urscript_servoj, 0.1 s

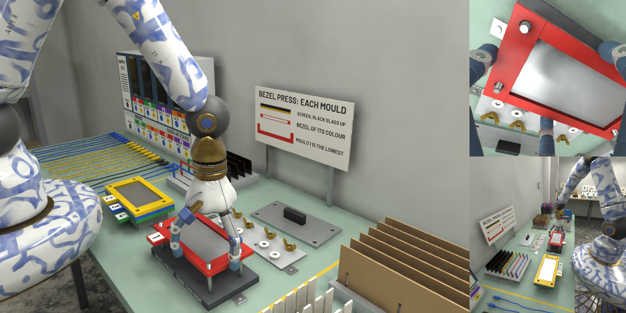R joints 42 29 7 121 -5 30 -127, 372 -226 75, 0 1 -100, -9 100 1, 112, tips 0 -63 148, 57 31 147, -57 31 147. Torso joints 573. Base. Camera 96 -732 473, 51 78 -35, 83 -55 -2
servoj([0.7326, 0.5104, 0.1165, 2.1186, -0.0910, 0.5241, -2.2093])
rq_move(54)
set_thumb([0.000, -0.063, 0.148])
set_index([0.057, 0.031, 0.147])
set_middle([-0.057, 0.031, 0.147])
set_torso([0.573])
set_base([0.000, 0.000, 0.0000])

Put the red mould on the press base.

servoj([0.7351, 0.5104, 0.1197, 2.1180, -0.0877, 0.5276, -2.2117])
rq_move(80)
set_thumb([0.000, -0.052, 0.149])
set_index([0.028, 0.023, 0.146])
set_middle([-0.029, 0.022, 0.146])
